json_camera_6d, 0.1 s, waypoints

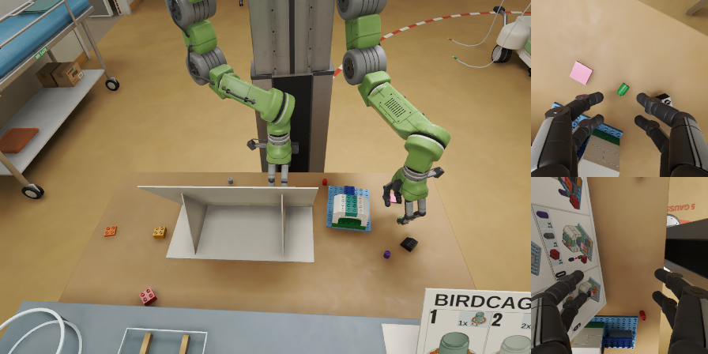R 47 -2 970, 7 68 73, 13 -73 67, 100, tips 19 -58 147, 18 58 146, -18 58 147, -18 -58 146. L 382 92 900, 7 68 73, 28 69 -67, 46, tips 19 31 147, 18 -31 147, -18 -31 147, -18 31 147. Base. Camera 802, -7 -68 -73
{"right": {"position": [0.047, -0.002, 0.970], "rotation": [-0.989, -0.050, 0.140, 0.132, -0.731, 0.670], "gripper": 0.100, "thumb": [0.019, -0.058, 0.147], "index": [0.018, 0.058, 0.146], "middle": [-0.018, 0.058, 0.147], "ring": [-0.018, -0.058, 0.146]}, "left": {"position": [0.382, 0.092, 0.900], "rotation": [0.957, -0.251, 0.147, 0.283, 0.688, -0.668], "gripper": 0.046, "thumb": [0.019, 0.031, 0.147], "index": [0.018, -0.031, 0.147], "middle": [-0.018, -0.031, 0.147], "ring": [-0.018, 0.031, 0.147]}, "base": [0.000, 0.000, 0.000]}

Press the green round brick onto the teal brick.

{"right": {"position": [0.047, -0.002, 0.969], "rotation": [-0.990, -0.040, 0.133, 0.120, -0.728, 0.675], "gripper": 0.100, "thumb": [0.019, -0.058, 0.147], "index": [0.018, 0.058, 0.146], "middle": [-0.018, 0.057, 0.147], "ring": [-0.018, -0.058, 0.146]}, "left": {"position": [0.382, 0.092, 0.900], "rotation": [0.873, -0.394, 0.287, 0.483, 0.617, -0.621], "gripper": 0.047, "thumb": [0.019, 0.032, 0.146], "index": [0.018, -0.030, 0.147], "middle": [-0.018, -0.031, 0.147], "ring": [-0.018, 0.031, 0.147]}, "base": [-0.001, -0.001, 0.000]}
